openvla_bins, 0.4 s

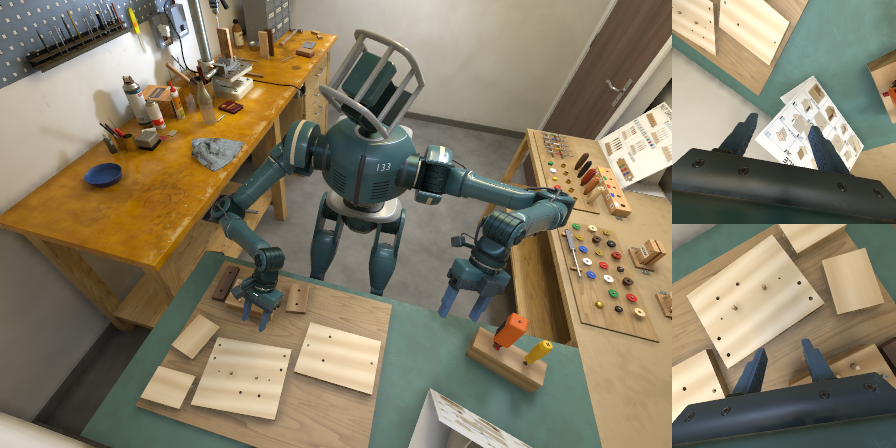R -231 275 932, -29 88 37, -86 -41 31, 49. L 270 195 720, -28 89 37, 94 18 28, 71. Base. Camera 978, 5 -67 -74

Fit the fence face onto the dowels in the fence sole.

199 126 145 137 107 96 0 113 143 150 147 45 91 29 128 128 128
